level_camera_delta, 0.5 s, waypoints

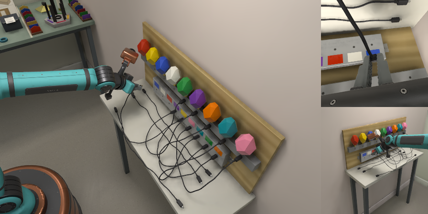R -106 786 879, 53 67 52, -71 0 71, 11. Camera 1761, 0 72 69, 100 0 0

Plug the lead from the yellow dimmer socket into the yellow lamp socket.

R544451560505525494489
